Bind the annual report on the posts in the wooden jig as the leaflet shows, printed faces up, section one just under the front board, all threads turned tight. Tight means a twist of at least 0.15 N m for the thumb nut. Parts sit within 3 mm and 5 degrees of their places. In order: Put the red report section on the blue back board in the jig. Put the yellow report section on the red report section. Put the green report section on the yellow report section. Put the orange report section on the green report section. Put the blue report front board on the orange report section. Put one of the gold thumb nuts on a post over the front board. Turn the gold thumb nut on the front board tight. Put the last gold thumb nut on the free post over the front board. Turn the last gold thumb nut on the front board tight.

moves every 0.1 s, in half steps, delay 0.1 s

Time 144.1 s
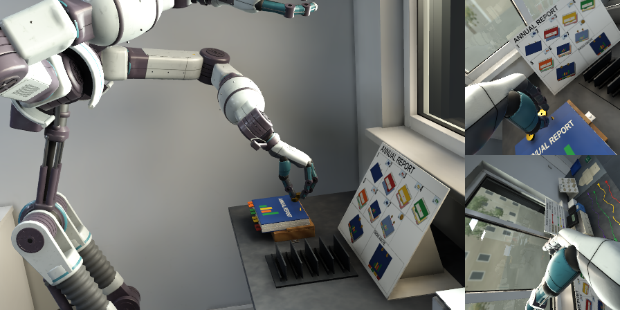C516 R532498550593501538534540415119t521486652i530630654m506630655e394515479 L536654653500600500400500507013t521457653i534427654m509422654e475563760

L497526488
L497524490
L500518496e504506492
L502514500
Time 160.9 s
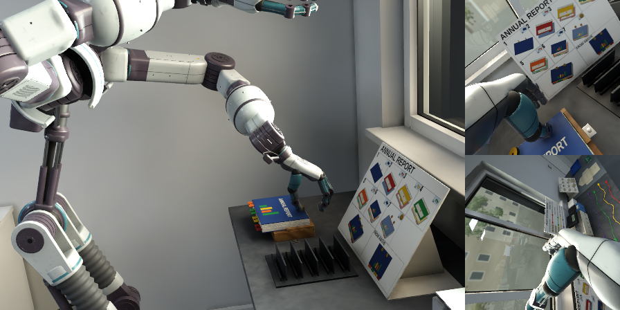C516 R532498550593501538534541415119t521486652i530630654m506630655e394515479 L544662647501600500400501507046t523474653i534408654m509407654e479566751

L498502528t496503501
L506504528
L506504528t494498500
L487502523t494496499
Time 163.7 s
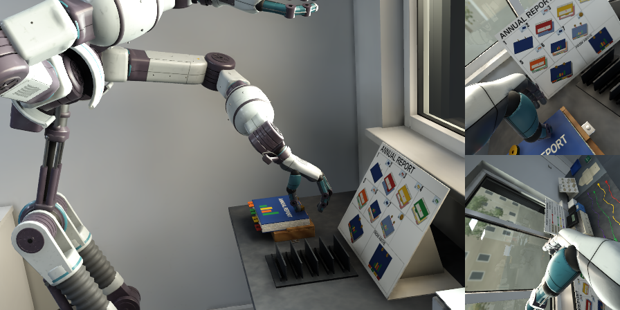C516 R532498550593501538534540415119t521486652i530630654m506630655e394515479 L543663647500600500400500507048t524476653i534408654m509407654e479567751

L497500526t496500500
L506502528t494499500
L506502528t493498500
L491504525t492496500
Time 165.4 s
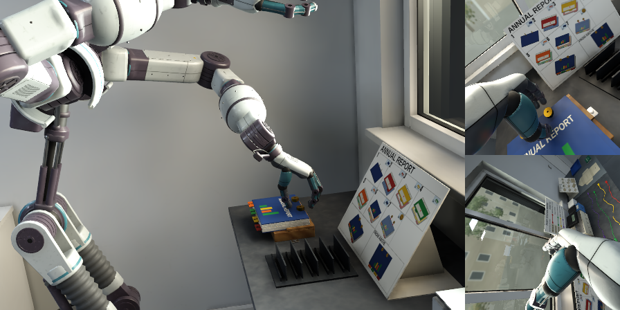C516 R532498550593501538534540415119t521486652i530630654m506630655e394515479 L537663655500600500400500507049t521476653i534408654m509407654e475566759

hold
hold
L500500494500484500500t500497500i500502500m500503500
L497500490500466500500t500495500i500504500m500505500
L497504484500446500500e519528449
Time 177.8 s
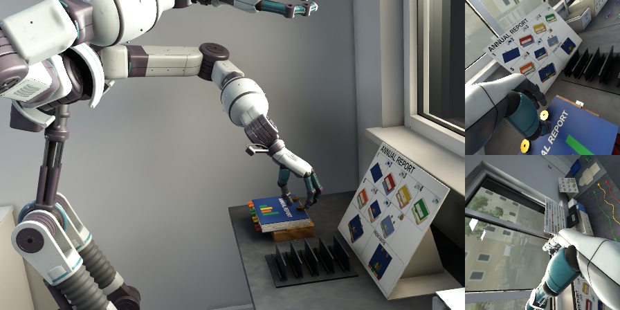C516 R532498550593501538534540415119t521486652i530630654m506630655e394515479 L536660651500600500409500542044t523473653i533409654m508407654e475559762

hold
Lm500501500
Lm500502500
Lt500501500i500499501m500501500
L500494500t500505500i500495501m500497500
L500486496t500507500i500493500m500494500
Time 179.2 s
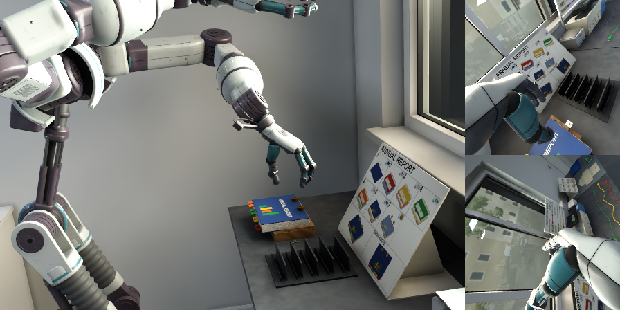C516 R532498550593501538534540415119t521486652i530630654m506630655e394515479 L528634634501600499409501542065t522484654i533399654m509399655e480545755

L440430433498500492500e518470459
L430436436495498488500e518480459
L421448444495496482500e518494457
L413462455493494476500e516508459
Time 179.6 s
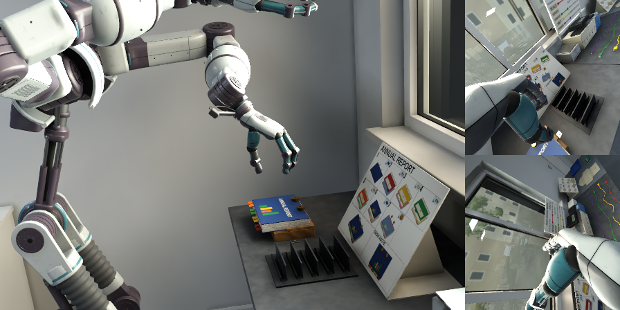C516 R532498550593501538534540415119t521486652i530630654m506630655e394515479 L515619619508600497409509541065t522484654i533399654m509399655e484539746

L410480473490492470500e512526465
L409500493488492467500e510544469
L421518522486492463500e503558488
L439530548486492463500e494566506
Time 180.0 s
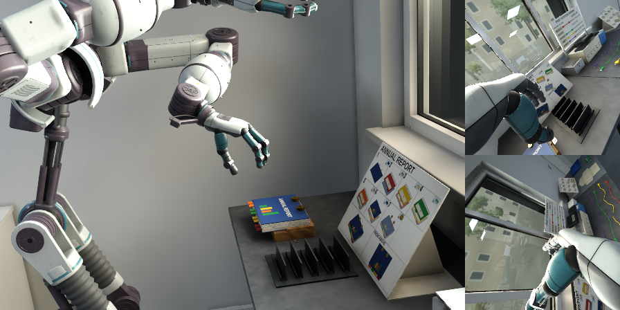C516 R532498550593501538534541415119t521486652i530630654m506630655e394514479 L496615615531594489412533534065t522484654i533399654m509399655e487544739

L466534570488492467500e482556535
L493536585491492474500e471538562
L519530593495494482500e463512586
L537526596497498490500e454490601
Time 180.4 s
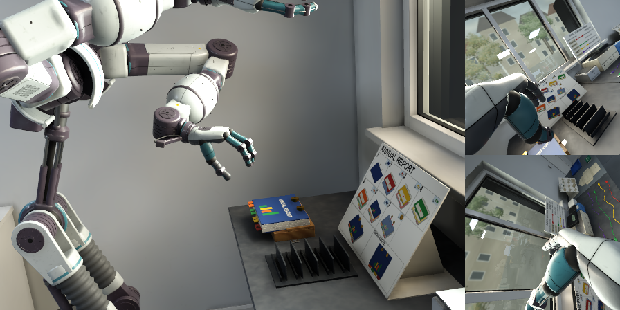C516 R532498550593501538534540415119t521486652i530630654m506630655e394515479 L491620627551585484419553525065t522484654i533399654m509399655e483555746

L553516593e446472603
L563508589500500498500e443462599
L563502581e445462585
L556500569e452466567
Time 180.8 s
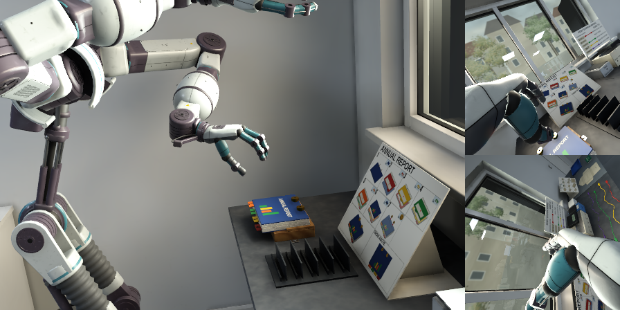C516 R532498551593501538534540415119t521486652i530630654m506630655e394515479 L504624649555582483422558524065t522484654i533399654m509399655e473550767

L541496546e465478546
L526498527e472502534
L513500513e481512519
hold
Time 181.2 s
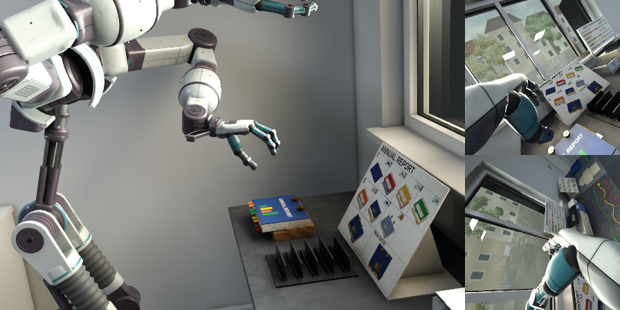C516 R532498550593501538534540415119t521486652i530630654m506630655e394515479 L512623659555582483422558524065t522484654i533399654m509399655e464546779

hold
hold
hold
hold
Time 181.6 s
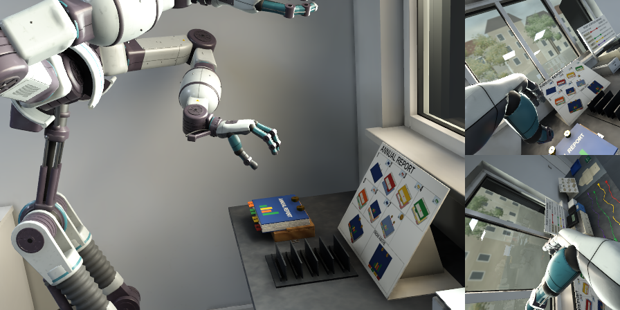C516 R532498550593501538534540415119t521486652i530630654m506630655e394515479 L512623659555582483422558524065t522484654i533399654m509399655e463547780

hold
hold
hold
hold
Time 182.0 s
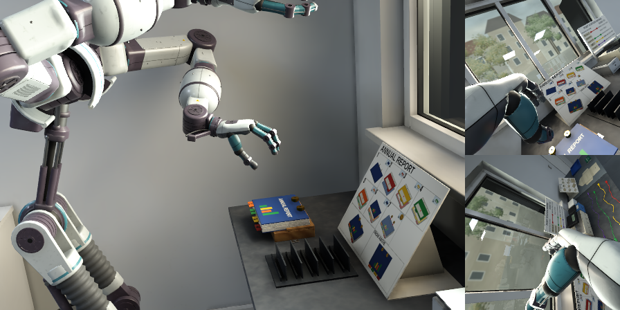C516 R532498550593501538534540415119t521486652i530630654m506630655e394515479 L512623659555582483422558524065t522484654i533399654m509399655e463547780

done
